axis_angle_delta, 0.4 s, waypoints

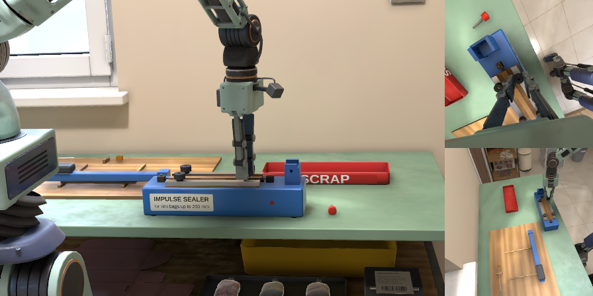R 355 -401 105, 0 1 -100, -97 24 0, 22. Base. Camera -1110 -613 504, 96 17 -23, 16 -99 -5

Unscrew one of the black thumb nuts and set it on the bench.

position: 0.0 0.0 0.5; rotation: 0.01 -0.02 1.00 19.5; gripper: 1.5
base: 0.0 0.0 0.0
